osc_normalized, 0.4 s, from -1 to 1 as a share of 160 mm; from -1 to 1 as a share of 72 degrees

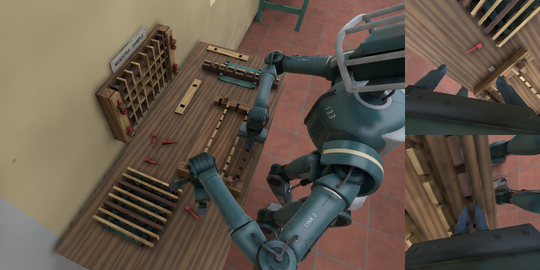R 327 -2 50, -1 0 -100, -100 1 1, 13. L 420 340 170, 0 0 -100, 48 -88 0, 110. Base. Camera 285 689 1039, 21 -55 -81, -93 -37 1

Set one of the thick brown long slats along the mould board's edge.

[0.000, 0.001, -0.004, 0.000, 0.000, 0.000, 0.49, 0.000, 0.000, 0.000, 0.000, 0.000, 0.000, -1.00, 0.000, 0.000, 0.000]
